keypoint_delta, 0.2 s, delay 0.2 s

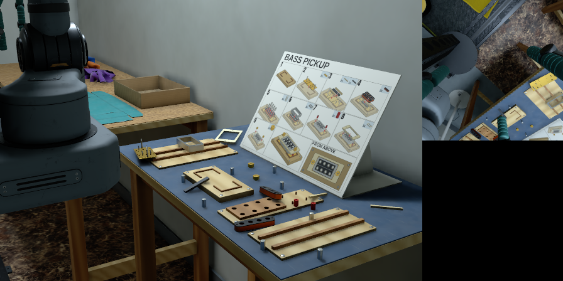R -398 161 1185, 0 100 0, -48 0 88, 128. Base. Camera 493, 0 31 95, 100 1 0

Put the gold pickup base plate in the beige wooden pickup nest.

R500518500501500500501500500 B500500500
